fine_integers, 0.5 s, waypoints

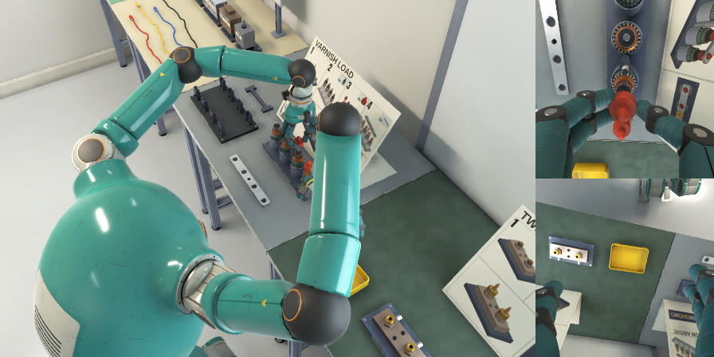R 328 -293 362, 0 0 -100, 0 100 0, 126, tips 0 -75 146, 12 74 147, -12 74 147. L 571 30 154, -1 0 -100, 96 -26 -1, 20, tips 0 19 145, 12 -18 146, -12 -18 146. Base. Camera -135 -647 1144, 42 49 -76, 73 -68 -4
32807,-29252,36214,11,31409,-3,12610,0,-7488,14559,1151,7362,14674,-1152,7362,14674,57096,2991,15433,-24891,-19003,155,1953,0,1866,14472,1152,-1818,14616,-1151,-1775,14608,0,0,0

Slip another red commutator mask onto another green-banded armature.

32809,-29244,36221,16,31409,-4,12610,0,-7487,14559,1151,7361,14675,-1151,7360,14675,57024,2908,13405,-24523,-18854,-422,509,0,1111,14271,1152,-1182,14446,-1151,-1189,14450,1,12,-1
